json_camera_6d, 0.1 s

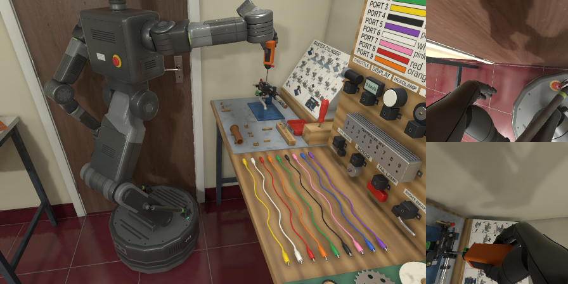R 267 -448 1335, 47 84 27, 39 -48 79, 35, tips 20 22 124, 21 72 126, 5 72 125, -13 71 121, -28 67 109. L -600 129 1579, 38 92 10, 71 -22 -67, 96, tips 15 12 123, 21 -106 124, 4 -106 125, -13 -107 122, -28 -104 102. Base. Camera 1484, 0 -84 -54
{"right": {"position": [0.267, -0.448, 1.335], "rotation": [-0.788, 0.266, 0.555, 0.392, -0.478, 0.786], "gripper": 0.035, "thumb": [0.020, 0.022, 0.124], "index": [0.021, 0.072, 0.126], "middle": [0.005, 0.072, 0.125], "ring": [-0.013, 0.071, 0.121], "little": [-0.028, 0.067, 0.109]}, "left": {"position": [-0.600, 0.129, 1.579], "rotation": [0.596, -0.327, 0.734, 0.706, -0.222, -0.672], "gripper": 0.096, "thumb": [0.015, 0.012, 0.123], "index": [0.021, -0.106, 0.124], "middle": [0.004, -0.106, 0.125], "ring": [-0.013, -0.107, 0.122], "little": [-0.028, -0.104, 0.102]}, "base": [0.000, 0.000, 0.000]}

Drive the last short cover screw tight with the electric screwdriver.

{"right": {"position": [0.267, -0.453, 1.332], "rotation": [-0.784, 0.265, 0.561, 0.394, -0.486, 0.780], "gripper": 0.021, "thumb": [0.021, 0.058, 0.111], "index": [0.020, 0.051, 0.119], "middle": [0.005, 0.060, 0.121], "ring": [-0.013, 0.067, 0.120], "little": [-0.028, 0.067, 0.109]}, "left": {"position": [-0.600, 0.129, 1.579], "rotation": [0.596, -0.328, 0.733, 0.706, -0.222, -0.673], "gripper": 0.096, "thumb": [0.015, 0.012, 0.123], "index": [0.021, -0.106, 0.124], "middle": [0.004, -0.106, 0.125], "ring": [-0.013, -0.107, 0.122], "little": [-0.028, -0.104, 0.102]}, "base": [0.000, 0.000, 0.000]}
